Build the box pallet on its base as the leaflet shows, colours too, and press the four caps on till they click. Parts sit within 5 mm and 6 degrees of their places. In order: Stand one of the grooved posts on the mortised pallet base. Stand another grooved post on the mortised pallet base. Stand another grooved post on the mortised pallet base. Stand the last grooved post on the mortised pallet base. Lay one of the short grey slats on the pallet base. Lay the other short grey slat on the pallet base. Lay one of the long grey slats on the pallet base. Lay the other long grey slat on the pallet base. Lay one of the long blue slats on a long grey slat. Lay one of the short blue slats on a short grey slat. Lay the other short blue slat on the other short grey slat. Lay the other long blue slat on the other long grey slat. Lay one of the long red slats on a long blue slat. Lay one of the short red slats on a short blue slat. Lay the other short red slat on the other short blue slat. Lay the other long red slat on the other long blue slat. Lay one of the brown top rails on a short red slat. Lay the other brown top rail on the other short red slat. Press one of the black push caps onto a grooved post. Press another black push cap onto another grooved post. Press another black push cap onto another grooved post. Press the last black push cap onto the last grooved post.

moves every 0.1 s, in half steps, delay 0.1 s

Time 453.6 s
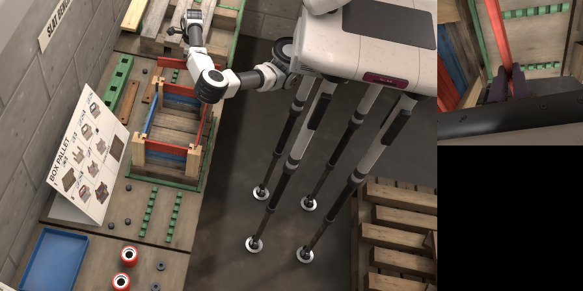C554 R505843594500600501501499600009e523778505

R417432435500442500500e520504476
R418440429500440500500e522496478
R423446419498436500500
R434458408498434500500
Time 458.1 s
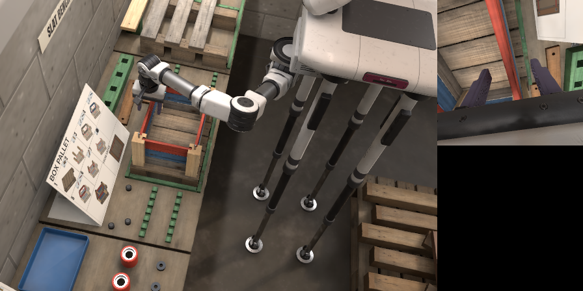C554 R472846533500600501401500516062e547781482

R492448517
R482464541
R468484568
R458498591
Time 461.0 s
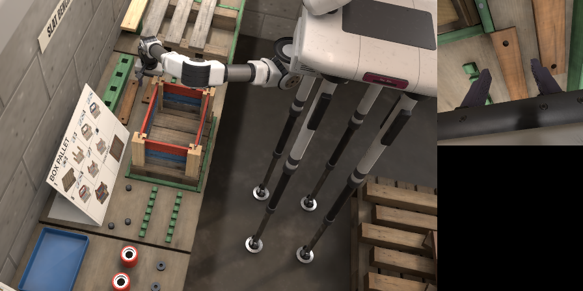C554 R467883595501600501401500516062e510785524

hold
hold
hold
R505514516
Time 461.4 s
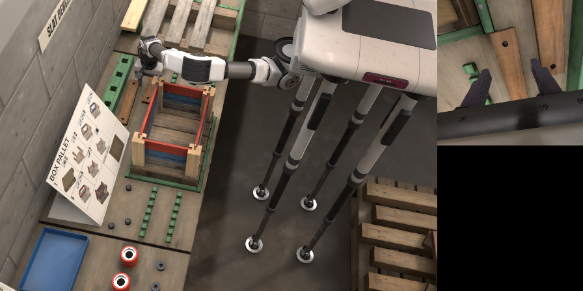C554 R467882594501600501401501516062e510782527

R508530529
R508544527
R503550514
R501544506
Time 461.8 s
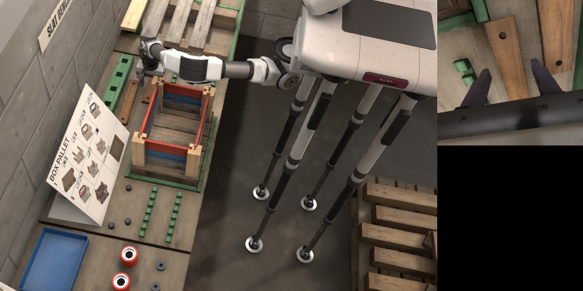C554 R468889599501600501401501516062e508785530

R500534502
R500518502
hold
R500500498500500502500
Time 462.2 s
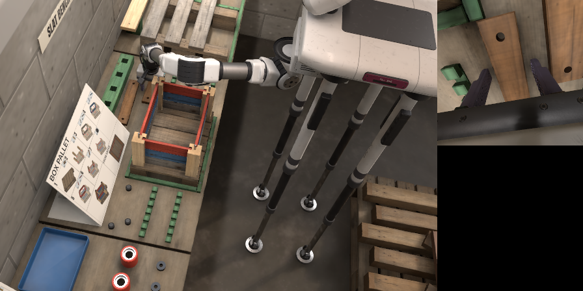C554 R468895600501600501401501516062e507790532

hold
hold
R498500500500500500460
R500500500500500500460
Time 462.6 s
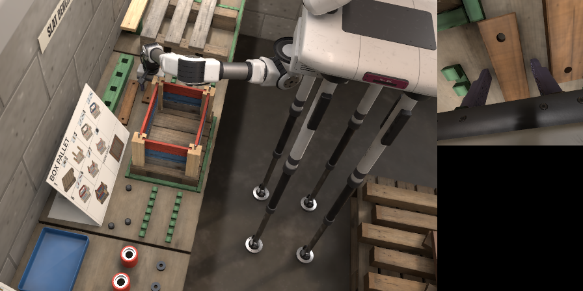C554 R469895599500600501401500516062e507789532

R500500500500500500460
hold
R500500500500500500460
R500500500500500500460
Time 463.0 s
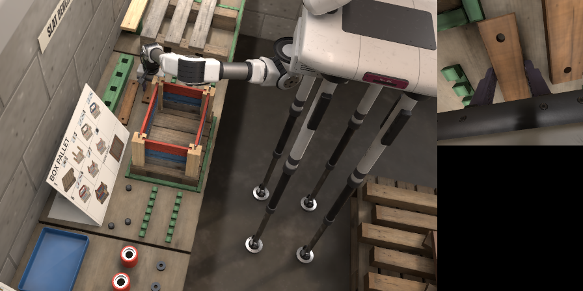C554 R468895599500600501401500516044e507789532

R500496500500500500490
R500474500500500500490
R502446502500502500490
R508420505500506500500
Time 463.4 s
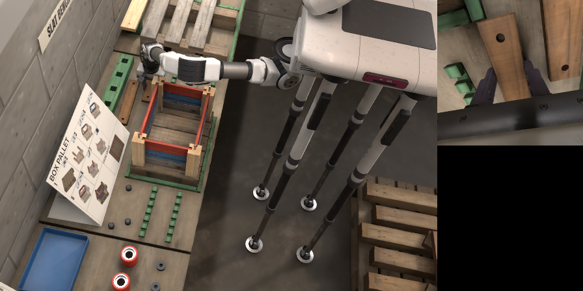C554 R468892599500600501401500516043e507788532

R519410508500514500500
R539426513500528498500e518462481
R557448519500542498500e512490475
R565462516500556498500e513496471
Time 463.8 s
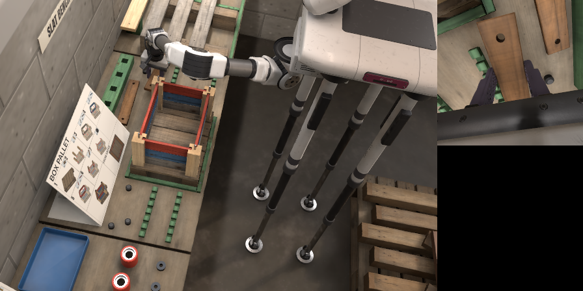C554 R474876601500600501405500530043e511778529

R562462503500564500500e513506463
R551452486500568500500e518508453
R539438471500568498500e527500444
R528426458500568498500e532506436
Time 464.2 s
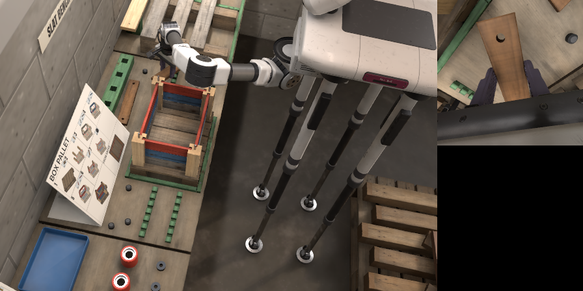C554 R486866601500600500429499570043e514779521

R522418452500566498500e538502435
R517412445500566498500e543488440
R513410443500568498500
R513410443500566500500
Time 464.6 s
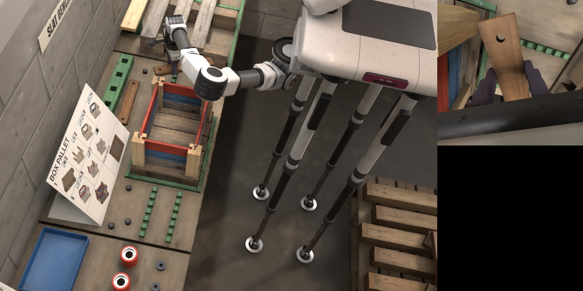C554 R490848590500600501471499596043e522778507

R511416445498562500500
R508432455498550498500
R507454470500534498500
R503476486500516498500
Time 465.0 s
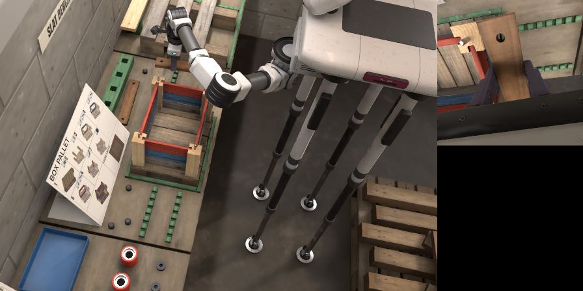C554 R493833579500600500512500599043e531774498

hold
hold
R500500500500500500500
hold
hold
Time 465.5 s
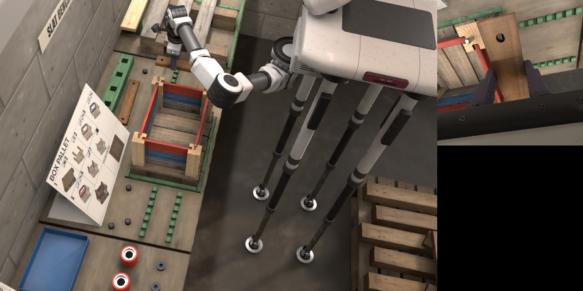C554 R493831578500600500516500599043e532773497

R496502482
R493504463
R492506453
R492506453
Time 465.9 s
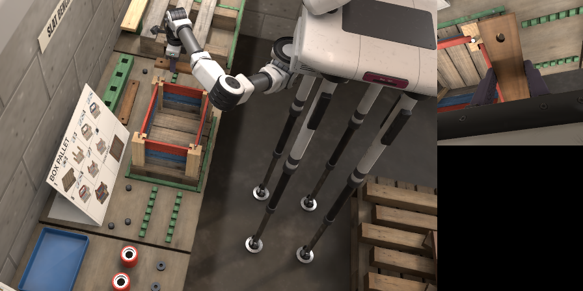C554 R492831575500600500516500599043e534774494

R494508457
R495510463
R498516478
R499520492
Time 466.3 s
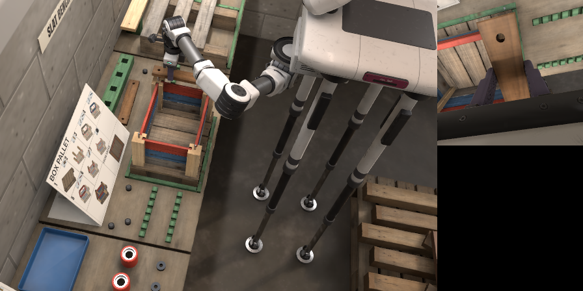C554 R491833566500600501516499599043e539776489

R500522500
R500524502
R500526500e496520496
R500526500
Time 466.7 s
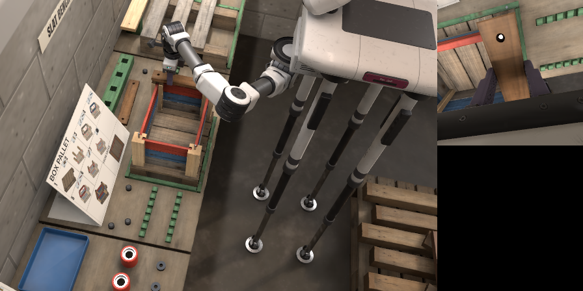C554 R490837565500600500516499599043e539778488

R500518500
hold
R502500500500500500500
hold
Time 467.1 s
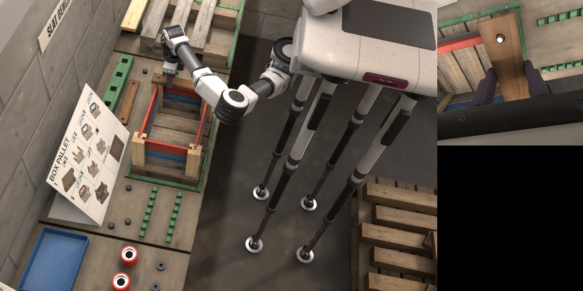C554 R490841565500600501516499599043e539781488

R500500500500500500512
hold
hold
hold
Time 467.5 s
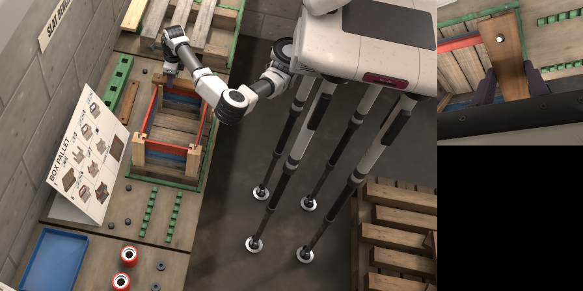C554 R490841565500600501516499599043e539781488

hold
hold
R500496500
R498476500
R496452502500496500500
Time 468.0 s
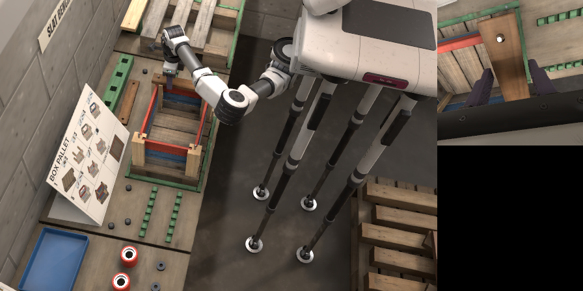C554 R490841565500600501516499599055e539781488

R481446512500480500500
R462454525500462500500
R445470535500446500500e456488542
R436482539500438500500e446506548
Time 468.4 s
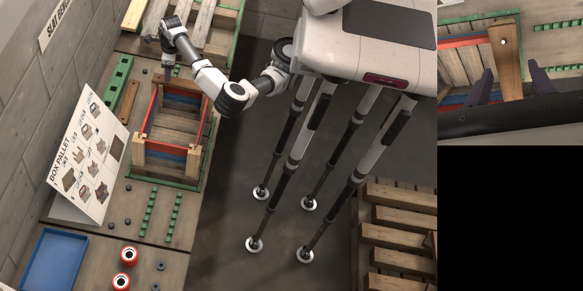C554 R486831567500600501502499600055e537775492

R433494536500434500500e450506548
R431502530500432500500
R432518522500432502500
R433536514500432502500
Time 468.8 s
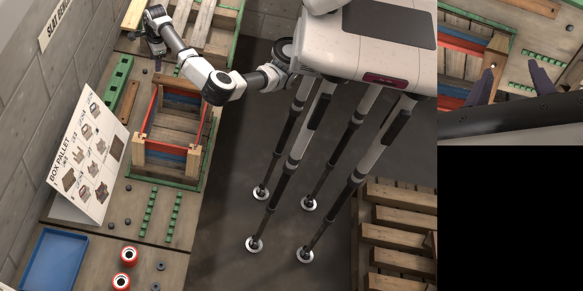C554 R473829575501600501456500590055e526775502

R436564500500434502500
R441588489500440500500
R448606475500448500500
R457614468500456502500
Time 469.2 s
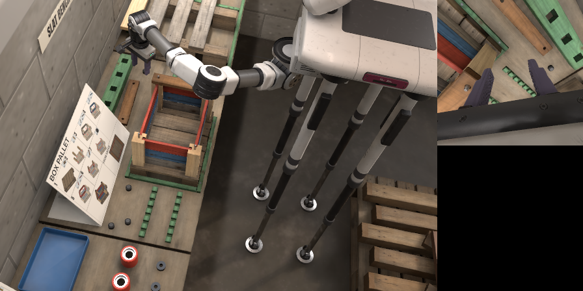C554 R459841576501600501420500560055e520779509

R461618463500458502500
R463616463500460502500
R465610467500462502500
R467600469500466502500
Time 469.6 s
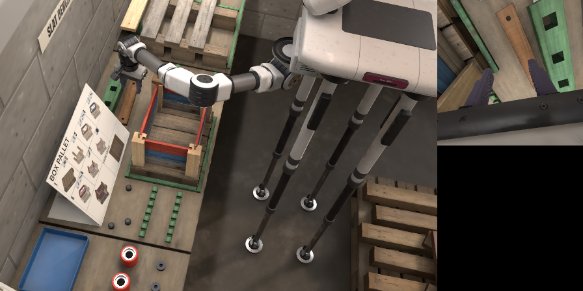C554 R450865569501600501405500531055e516791510

R474578476500474500500
R483552483500484500500
R493526491500492502500
hold
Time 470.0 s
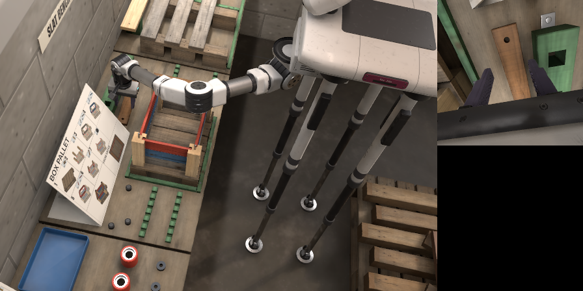C554 R444882564501600501401501512055e514800511

hold
hold
hold
R504516518
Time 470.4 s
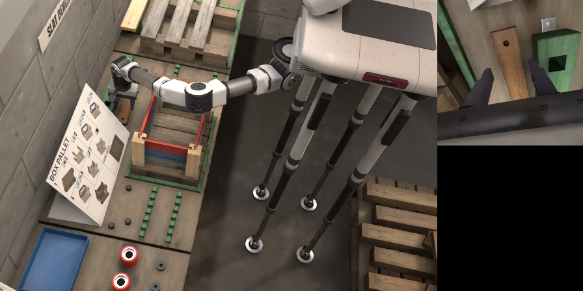C554 R444883564500600501401500511055e514800511

R507534533
R508544529
R503544512
R502538502
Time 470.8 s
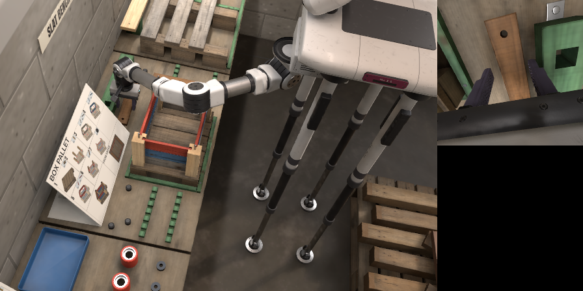C554 R445889569500600501401500511055e513803514

R500530500
R500518500
hold
hold
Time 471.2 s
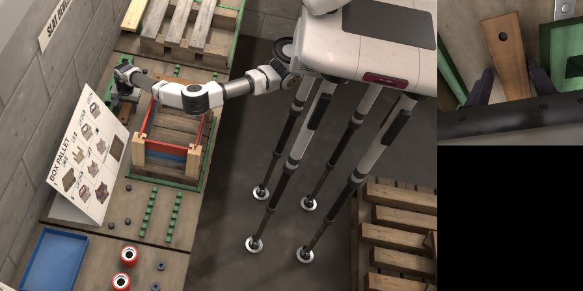C554 R445895569500600501401500511055e512807515

hold
R500498500500500500460
R500500500500500500460
R500500500500500500460
hold
R500500500500500500460
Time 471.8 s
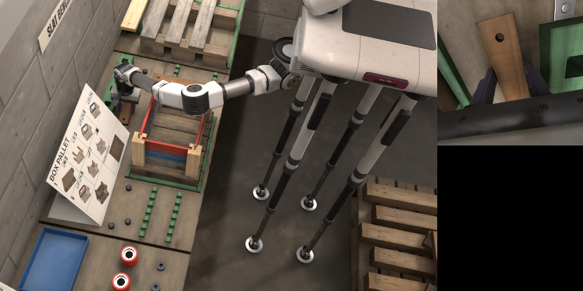C554 R445895569500600501401500511044e512807514

R500500500500500500490
R500486500500500500490
R500460500500500500490
R498426500
R500398500
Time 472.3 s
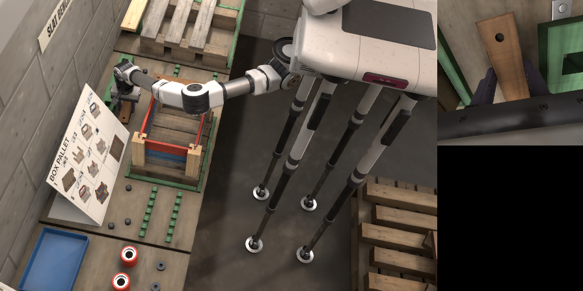C554 R445891569500600501401500511043e512805514

R500380498e511444489
R502372498500502498500
R507372489500508498500
R514376477500518500500
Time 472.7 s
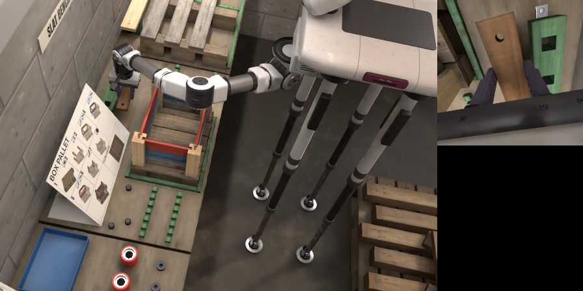C554 R446868569500600501401500512043e515793512

R523382462500530500500
R533390447500542498500
R540400433500552498500
R545406426500560498500
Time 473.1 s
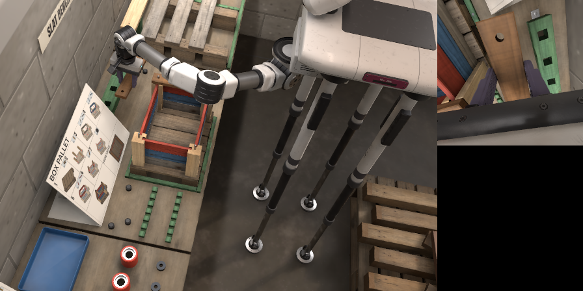C554 R450843561500600501405500532043e522780505

R549416420500564498500
R551428416500566498500
R552446412500568500500e565500441
R554468412502568500500e565512441
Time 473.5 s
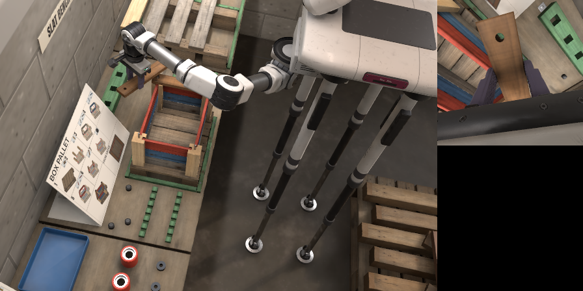C554 R460825544500600500429500570043e535773494

R554492412500568498500e567520444
R554512412500568498500
R552526414500568498500
R549540416500566498500
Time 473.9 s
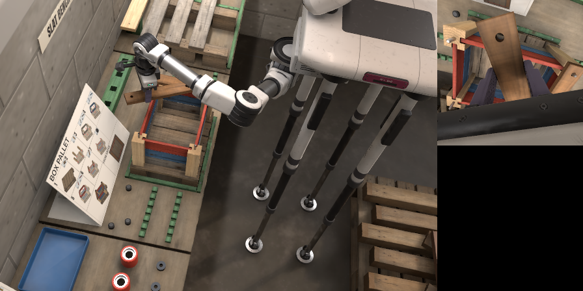C554 R471822526499600501471499596043e549777482

R542542429500556500500
R533534449500542500500
R519520469500524498500
R507508487500510498500
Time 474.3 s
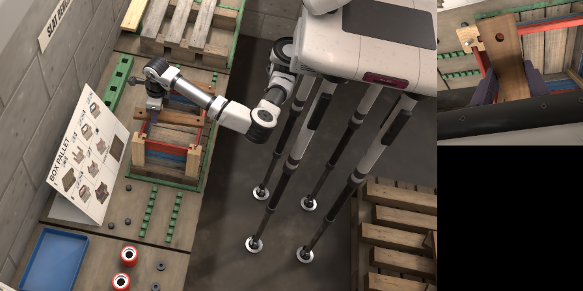C554 R480829511499600501512499599043e561785474

hold
R500500500
hold
hold
R498502482
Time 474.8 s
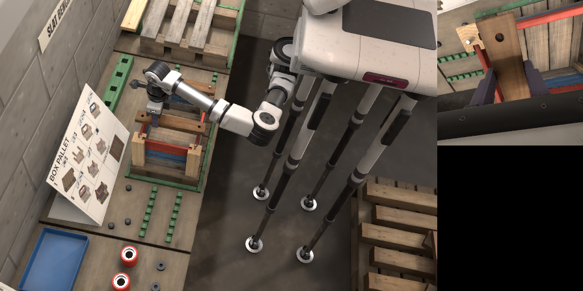C554 R481831509500600501516499599043e563786473

R495502463
R494504453500502500500
R494506453
R494508457
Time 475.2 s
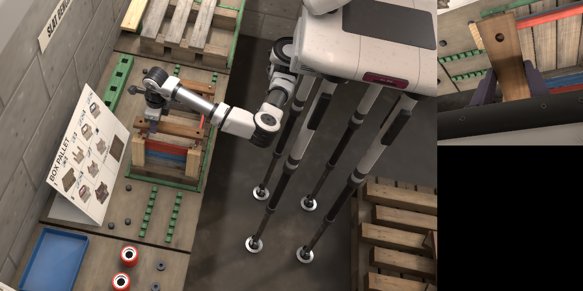C554 R479831502500600501517499599043e564787473

R495510465
R498514480
R499520492
R500522498
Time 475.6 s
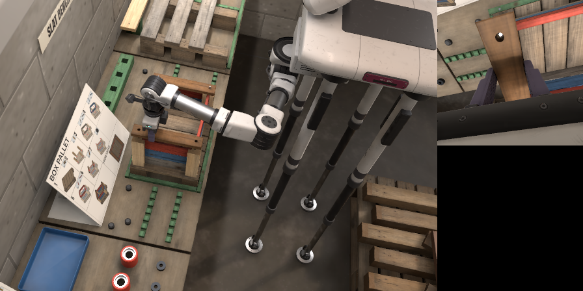C554 R478834496500600501517499599043e565788472

R500524500
R500526500
R500526500
R500518500
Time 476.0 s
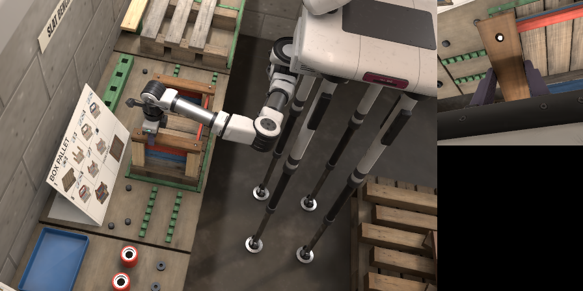C554 R478839496500600501517499599043e565791471

hold
hold
R500500500500500500510
hold
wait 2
